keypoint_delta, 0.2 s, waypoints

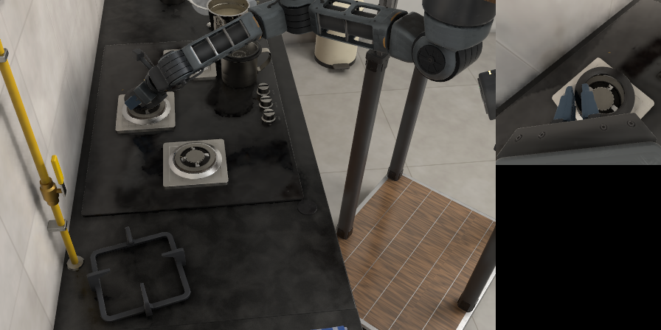R -317 983 1243, -62 73 31, 46 1 89, 17. Camera 1058, 0 70 71, 100 0 0

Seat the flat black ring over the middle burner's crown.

R501500499507500515492500486
